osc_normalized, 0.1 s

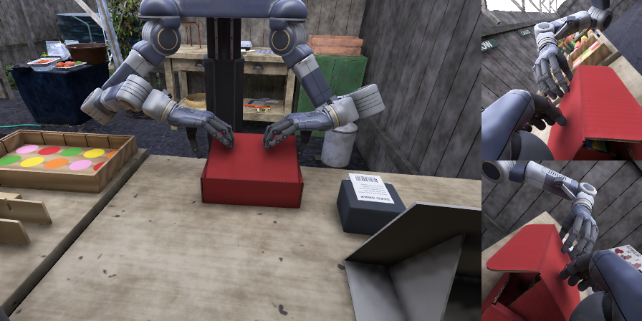R 427 -49 113, 16 41 -90, 12 90 43, 78, tips 15 0 125, 21 94 126, 4 94 126, -13 93 122, -28 95 107. L 452 128 116, 7 -47 -88, 6 88 -47, 68, tips 15 -5 125, 21 -82 126, 4 -94 125, -12 -94 121, -28 -93 108. Base. Camera 1084 -45 445, -87 9 -49, 9 100 2

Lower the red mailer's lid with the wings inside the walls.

[0.000, 0.000, 0.000, 0.000, 0.000, 0.000, -0.61, 0.000, 0.000, 0.000, 0.000, 0.000, 0.000, 0.000, 0.000, 0.000, 0.000, 0.000, 0.000, 0.000, 0.000, 0.000, 0.006, 0.041, 0.002, 0.001, 0.011, -0.004, -0.32, -0.005, 0.009, 0.001, 0.002, -0.011, 0.004, 0.000, 0.000, 0.000, 0.000, 0.000, 0.000, 0.000, 0.000, 0.000, 0.000, 0.000, 0.000]
